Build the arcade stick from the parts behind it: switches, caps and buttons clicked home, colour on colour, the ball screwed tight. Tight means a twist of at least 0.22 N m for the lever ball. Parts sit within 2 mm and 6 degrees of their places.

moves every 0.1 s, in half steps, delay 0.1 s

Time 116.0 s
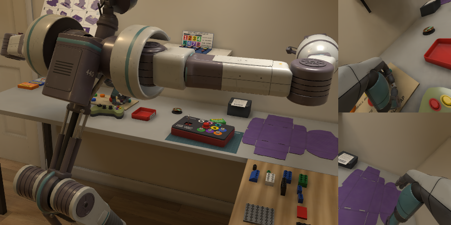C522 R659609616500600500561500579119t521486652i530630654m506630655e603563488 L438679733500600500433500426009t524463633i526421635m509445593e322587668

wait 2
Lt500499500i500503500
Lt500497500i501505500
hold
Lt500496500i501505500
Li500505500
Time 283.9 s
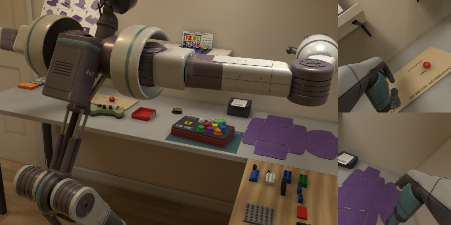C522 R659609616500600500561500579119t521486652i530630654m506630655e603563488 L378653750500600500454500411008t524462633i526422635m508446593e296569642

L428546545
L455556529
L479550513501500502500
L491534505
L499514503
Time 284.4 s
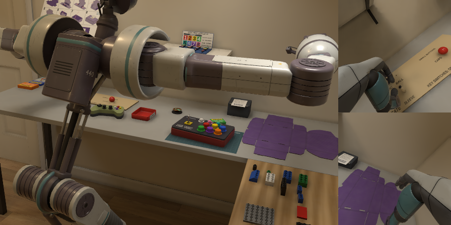C522 R659609616500600500561500579119t521486652i530630654m506630655e603563488 L362664759500600500453500412008t524462633i526421635m508446593e297571644

hold
hold
hold
hold
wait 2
L507510496
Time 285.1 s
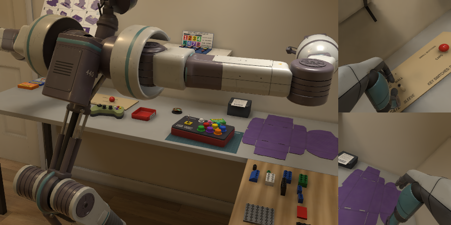C522 R659609616500600500561500579119t521486652i530630654m506630655e603563488 L362665760500600500454500411008t524462633i526421635m508446593e298572645

L515520493
L518530492
L513532496
L508526498
L502518499
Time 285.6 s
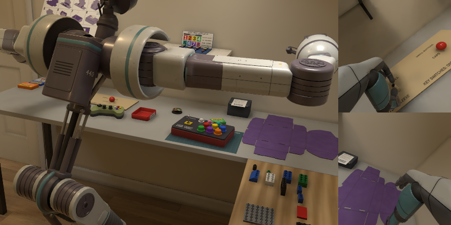C522 R659609616500600500561500579119t521486652i530630654m506630655e603563488 L365671758500600500453500411008t524462633i526421635m508446593e299573646

hold
hold
hold
Lt500498500i500501500
Lt500495500i501504501
Lt500495500
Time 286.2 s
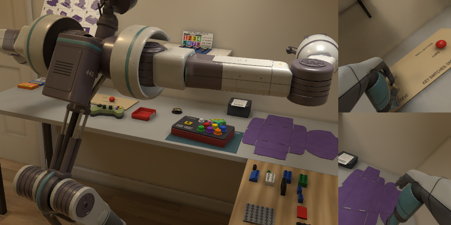C522 R659609616500600500561500579119t521486652i530630654m506630655e603563488 L365672758500600500454500411007t524461633i526422635m508446593e299574646

Lt500496500i501505500
Li500505500
Lt500498500i500505500
Lt500501500i500501500
Lt500498498i500502498m500500499
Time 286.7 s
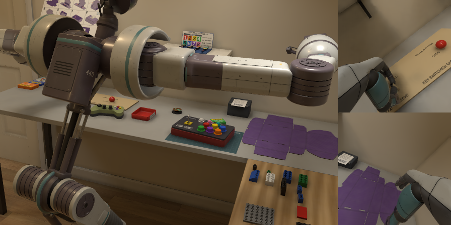C522 R659609616500600500561500579119t521486652i530630654m506630655e603563488 L365672758500600500454500411000t524457634i527428636m508446593e299574646

Lt501495496i501505496m500501496
Lt501493496i501507496
Lm500500496
L500492500t500493498i501507497m500500496
L499480498m500500496
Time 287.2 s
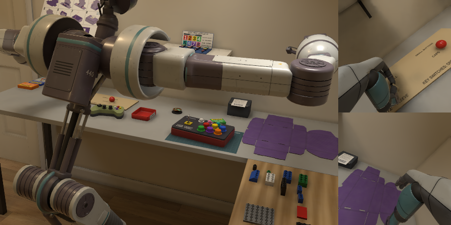C522 R659609616500600500561500579119t521486652i530630654m506630655e603563488 L365673759500600500454500411000t525456632i527429634m508446588e299574646

L499460498m500500496
L503444497m500500496
L512422492500504500500
L524410484500506500500i501508496m500500496
L545412471500508500500
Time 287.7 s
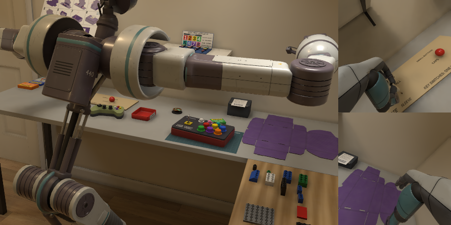C522 R659609616500600500561500579119t521486652i530630654m506630655e603563488 L367659757500600501452500412000t524455632i527429635m508446582e297571644

L568428458498508501500
L588456447498510501500m500498499
L595478443500510500500
L600496437499508498500
L600498437497508499500
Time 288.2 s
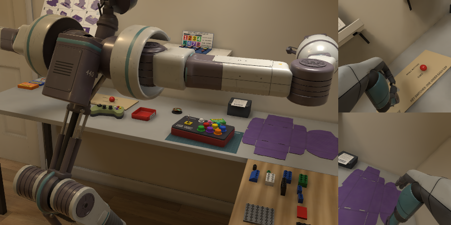C522 R659609616500600500561500579119t521486652i530630654m506630655e603563488 L386647746499600501446500416000t524455632i527429635m508444579e296568642

L600500437498508501500
L600500439500510500500
L600500439500510500500
L600500439499510498500e525518532
L600500437497508499500
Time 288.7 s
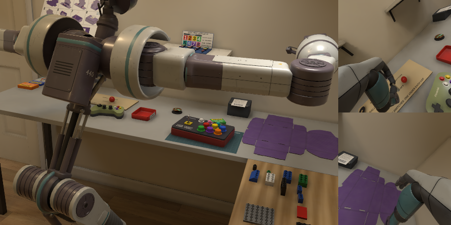C522 R659609616500600500561500579119t521486652i530630654m506630655e603563488 L410646730499600501440500420000t524455632i527429635m508444579e299572647

L600500439499508498500
L600502437498508501500
L600500439500510500500
L602498437500510500500e551534549
L600500437500510500500e555534550
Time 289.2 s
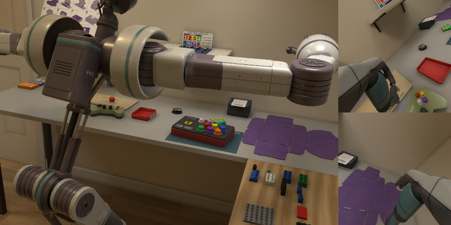C522 R659609616500600500561500579119t521486652i530630654m506630655e603563488 L433646716500600500435500424000t524455632i527429635m508444579e308579657

L600500437500508500500e562536552
L600500437500508500500e569540552
L602502437500508500500e577540553
L602500439500510500500
L600498439500510500500
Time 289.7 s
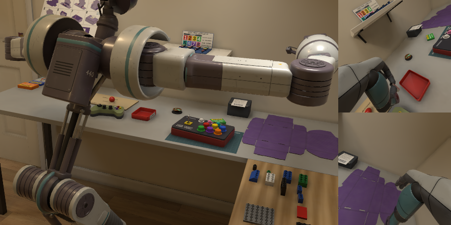C522 R659609616500600500561500579119t521486652i530630654m506630655e603563488 L460647698500600500429500430000t524455632i527429635m508444579e324589669

L600500437500510500500
L600500437500508500500e598538545
L600500437500508500500e604534543
L600500437500508500500e609530539
L600500437500510500500e611532532
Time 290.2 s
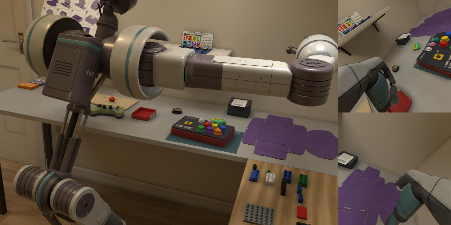C522 R659609616500600500561500579119t521486652i530630654m506630655e603563488 L485646683500600500424500435000t524455632i527429635m508444579e348599681

L602498437500510500500e615530527
L600500437500508500500e616528522
L600502437500508500500e619524517
L600500437502508499500e617522512
L600500437501510497500e615518506
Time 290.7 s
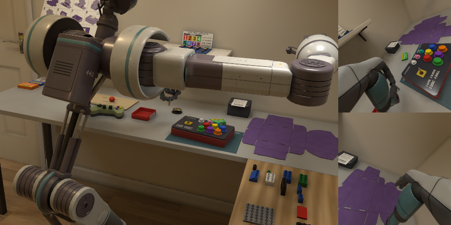C522 R659609616500600500561500579119t521486652i530630654m506630655e603563488 L510647667499600500419499441000t524455632i527429635m508444579e377606687

L595502441500508500500e609516501
L581506450500506500500e595516495
L565506459500504500500e575514493
L542512472499504498500e546512492
L524510484
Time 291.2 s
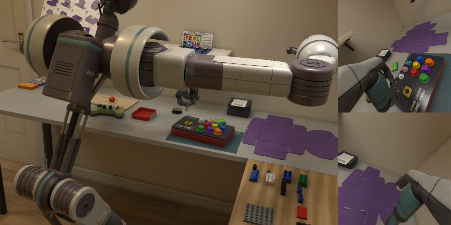C522 R659609616500600500561500579119t521486652i530630654m506630655e603563488 L530648654499600500416499446000t524455632i527429635m508444579e403610687

L509508495
hold
hold
hold
hold
hold
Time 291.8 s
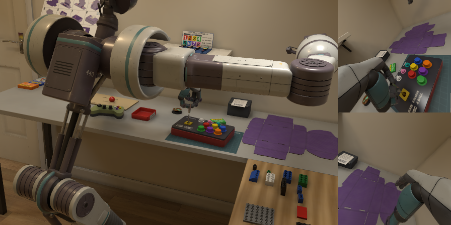C522 R659609616500600500561500579119t521486652i530630654m506630655e603563488 L532649653500600500416500446000t524455632i527429635m508444579e406611686

hold
L497502499506500492500
L496504499512500486500
L493508498511500488500
L496508499
L500514500
L503516501
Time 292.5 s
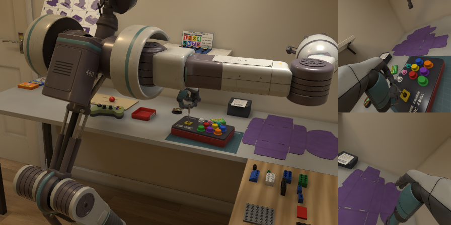C522 R659609616500600500561500579119t521486652i530630654m506630655e603563488 L531650653507600506416509447000t524455632i527429635m508444579e402614685

L501514502
L500508500
L500504500
L500502500
hold
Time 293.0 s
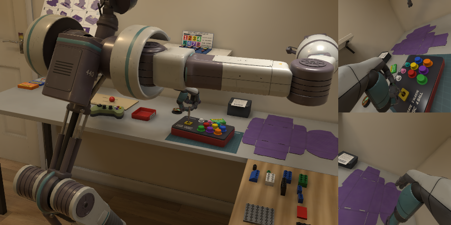C522 R659609616500600500561500579119t521486652i530630654m506630655e603563488 L532653653507600506416509447000t524455632i527429635m508444579e402615685

hold
hold
L500510500
L500524500
L500538500e494514494
L500546500e494516494
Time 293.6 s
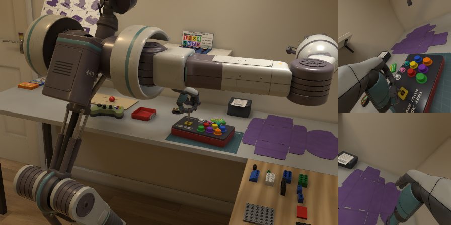C522 R659609616500600500561500579119t521486652i530630654m506630655e603563488 L532656653507600506416509447000t524455632i527429635m508444579e402616684

L500544500
L500538500
L501524502
L500516500
L500508500
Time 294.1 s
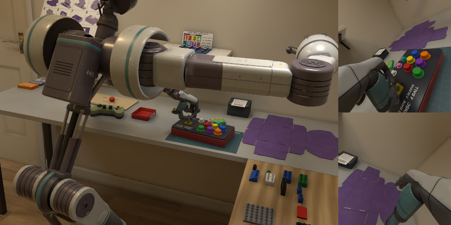C522 R659609616500600500561500579119t521486652i530630654m506630655e603563488 L532665653507600506416509447000t524455632i527429635m508444579e400620682

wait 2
Lt501495499i501506497
Lt500498500i500502499
Lt500501500i500499500
hold
Lt500501500i500499500
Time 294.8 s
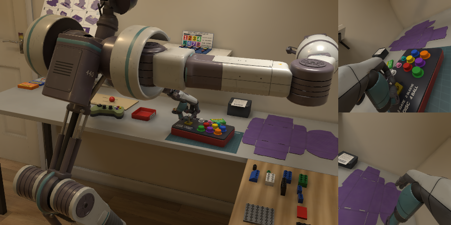C522 R659609616500600500561500579119t521486652i530630654m506630655e603563488 L532665653507600506416509447000t524457633i527428635m508444579e400621682

Lt500501500
Lt500503500i499497500
Lt500506500i499494500m500501504
Lm500500507
Lt501502501m500500507
Lm500500507
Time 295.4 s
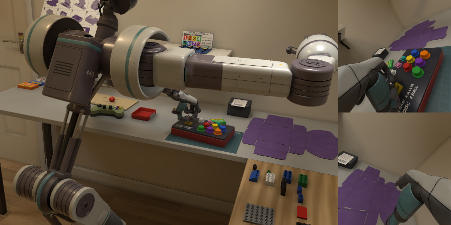C522 R659609616500600500561500579119t521486652i530630654m506630655e603563488 L532665653507600506416509447009t524462633i526422635m508445584e400621682

Lt500499500m500501506
Lm500501505
L500494500
L500484500m500500502
L500466500
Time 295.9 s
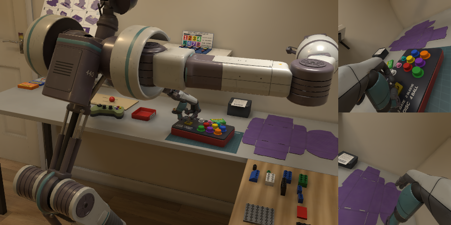C522 R659609616500600500561500579119t521486652i530630654m506630655e603563488 L532665653507600506416509447008t524462633i526421635m508446592e400621682

L500454500e508474512
L500442500e511468513
L500440500e511468513
L499452498e509476510
L500468500
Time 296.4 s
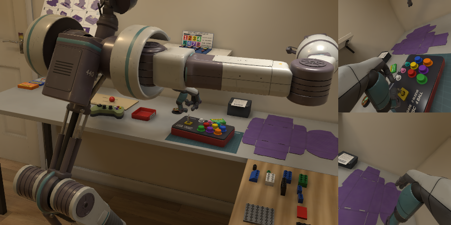C522 R659609616500600500561500579119t521486652i530630654m506630655e603563488 L532652653507600506416509447008t524462633i526421635m508446593e402615685

L500484500
hold
hold
hold
L490502507t500504500i500497500
L476502518500498500500t500508501i499493500
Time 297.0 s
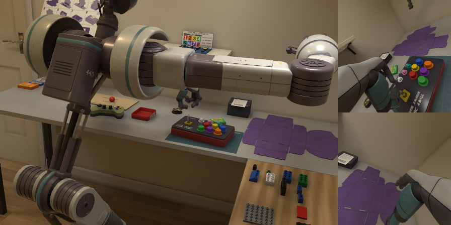C522 R659609616500600500561500579119t521486652i530630654m506630655e603563488 L532649653507600506416509447008t524462633i526421635m508446593e403613686

L453502536t500510501i499490500
L432500551498496501500t500511500i498489500e414484506
L414500567498496501500t500508501i499492501e392476504
L405500572498494501500t500505501e382472499
L401502573498494501500e378472492
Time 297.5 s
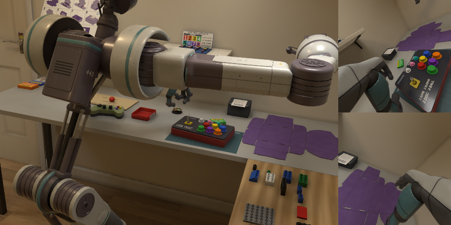C522 R659609616500600500561500579119t521486652i530630654m506630655e603563488 L517650664507600505417508445029t524476634i524407636m508446593e387610687

L401502573498494501500e380468485
L402502575499496503500e385468480
L402502575499494503500e388464476
L402502575498494501500e392464471
L404502574498494501500e396462468
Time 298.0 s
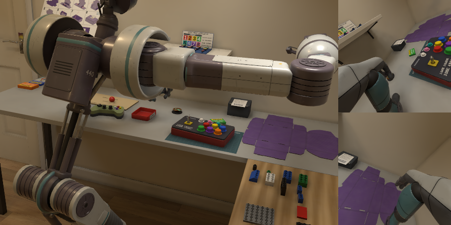C522 R659609616500600500561500579119t521486652i530630654m506630655e603563488 L492650683505600505420507440030t524477635i524407636m508446593e357603683

L402502575498494501500e403460463
L402502575499494503500e409456464
L401502573499494503500
L403502572500494500500
L403502572500494500500
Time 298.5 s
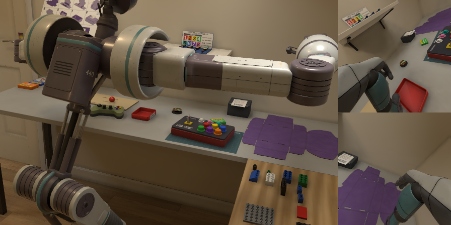C522 R659609616500600500561500579119t521486652i530630654m506630655e603563488 L468651701504600504423506437030t524477635i524407636m508446593e333593674

L401502573498494501500
L402500575498494501500
L404502574498494501500e446462462
L403502572e453464464
L404502574501494502500e458466467
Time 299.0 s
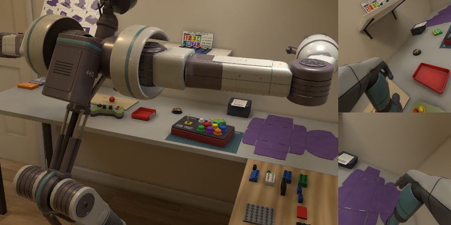C522 R659609616500600500561500579119t521486652i530630654m506630655e603563488 L444651719504600503426505433030t524477635i524407636m508446593e316584664

L401502573499494503500
L401502573498494501500
L402500575498494501500
L404502574500494500500
L403502572501494502500
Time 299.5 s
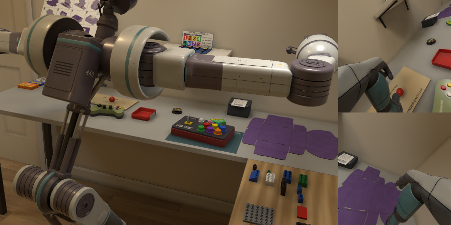C522 R659609616500600500561500579119t521486652i530630654m506630655e603563488 L419651738503600502429503430030t524477635i524407636m508446593e307578656

L403502572501494502500
L403502572499494503500
L403502572498494501500
L403502572
L402500575500494500500e504494505
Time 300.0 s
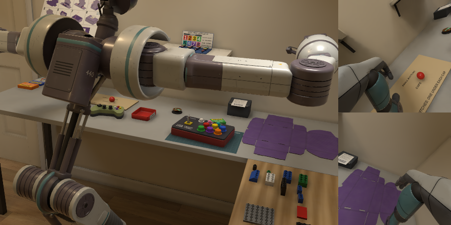C522 R659609616500600500561500579119t521486652i530630654m506630655e603563488 L395652756502600501433502426030t524477635i524407636m508446593e304576653

L404502574501494502500
L404502574501494502500
L404510570499494503500
L404514570501494502500
L414532567501494502500
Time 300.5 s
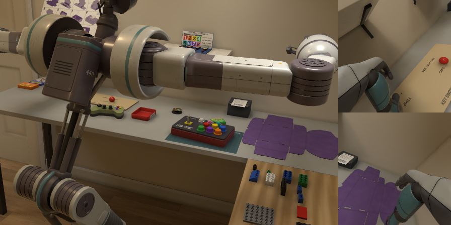C522 R659609616500600500561500579119t521486652i530630654m506630655e603563488 L371653775501600500436501423030t524477635i524407636m508446593e307577655

L424556557501494502500
L447570540
L470572524501496502500e522522518
L490556509
L497534503
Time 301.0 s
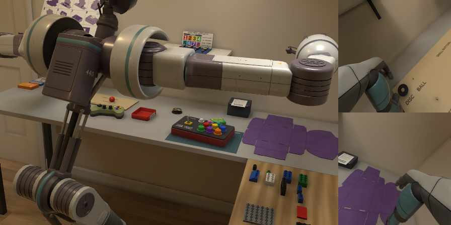C522 R659609616500600500561500579119t521486652i530630654m506630655e603563488 L357667786501600499439500421030t524477635i524407636m508446593e313584661

L502514499
hold
hold
hold
hold
hold
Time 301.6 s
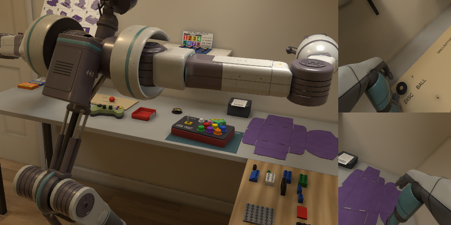C522 R659609616500600500561500579119t521486652i530630654m506630655e603563488 L357670786500600500439500421030t524477635i524407636m508446593e314585662

hold
L505510494
L511520488
L513532488
L512532490
L507528496
L501518497
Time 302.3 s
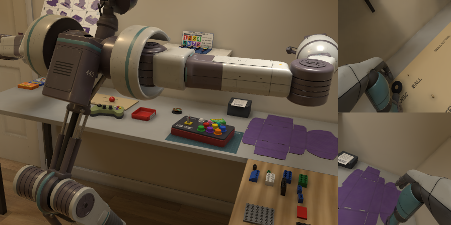C522 R659609616500600500561500579119t521486652i530630654m506630655e603563488 L359675784500600500439500421030t524477635i524407636m508446593e314586662

hold
L500502500
hold
hold
Lt500497499i500503499
Lt500495499i500505499
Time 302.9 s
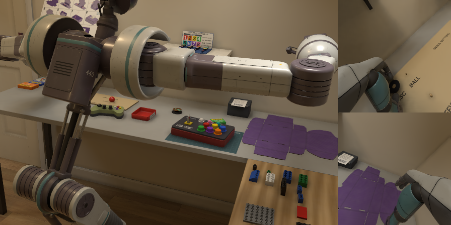C522 R659609616500600500561500579119t521486652i530630654m506630655e603563488 L359678783500600500439500421030t524477635i524407636m508446593e315587662

hold
Li500504499
Lt500496500i501505500
Li501505500
Li500505500
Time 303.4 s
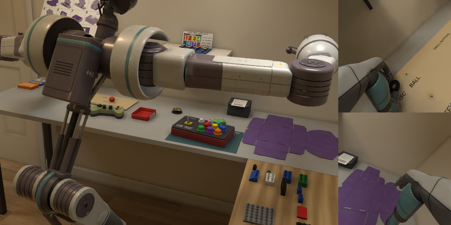C522 R659609616500600500561500579119t521486652i530630654m506630655e603563488 L359678783500600500439500421020t524471634i525414635m508446593e315587662

Lt501501499i500501499
Lt500499499i500502499m500500498
Lm500501496
L500496500t500497499i500503499
L500488500t500497499m500500496
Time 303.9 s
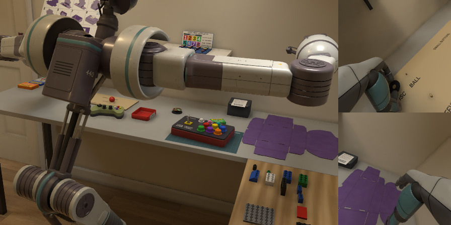C522 R659609616500600500561500579119t521486652i530630654m506630655e603563488 L359677783500600500439500421018t524470633i525416635m508446590e315587662

L500472500i500504499m500500496
L501452497500502500500
L510430491500504500500i501504499m500499497
L522412483500508500500
L541410470500510500500
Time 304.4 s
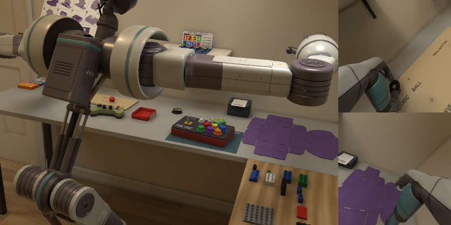C522 R659609616500600500561500579119t521486652i530630654m506630655e603563488 L360667782500600500438500422018t524469633i526416635m509446585e312584660

L561424454498510501500
L580450439498510501500
L592474431500510500500e483480484
L596492430500512500500e488484489
L597500430499512498500
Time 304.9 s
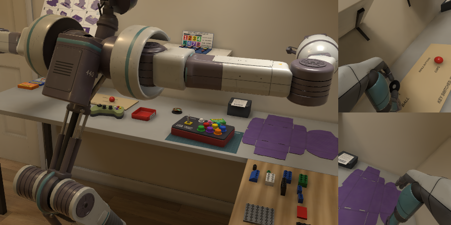C522 R659609616500600500561500579119t521486652i530630654m506630655e603563488 L378653769499600501431500427018t524469633i526416635m509445584e306577655

L597502428497512499500
L597502428497510499500
L597500428497510499500
L597500428499510498500
L597500428500512500500
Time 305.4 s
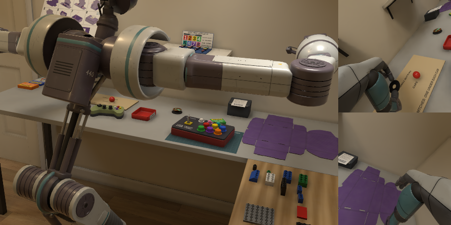C522 R659609616500600500561500579119t521486652i530630654m506630655e603563488 L402653751500600500425500434018t524469633i526416635m509445584e306576654

L597500430500512500500e516508516
L597500430498512501500e522508523
L599500429497510499500e522510523
L597502428500510500500e527516525
L597500428500512500500e530516528
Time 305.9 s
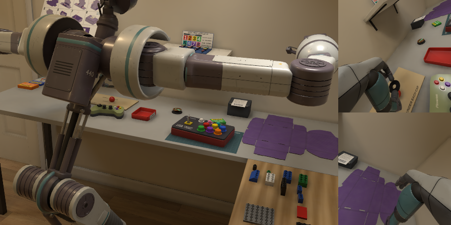C522 R659609616500600500561500579119t521486652i530630654m506630655e603563488 L426653733500600500419500441018t524469633i526416635m509445584e310579658

L597500428499512498500
L597500428497512499500
L597500430500510500500
L597500430500510500500
L599500427500510500500
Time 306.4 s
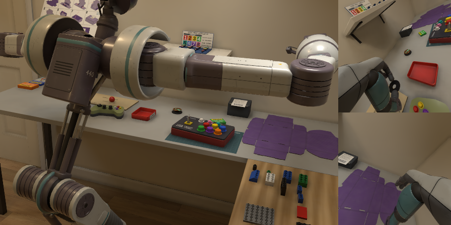C522 R659609616500600500561500579119t521486652i530630654m506630655e603563488 L450653715500600500414500450018t524469633i526416635m509445584e319584666

L597500428500512500500e561528540
L597500428500512500500e568526542
L597500428500512500500e573528540
L597500428500510500500e582532539
L597500428499510498500e585532536
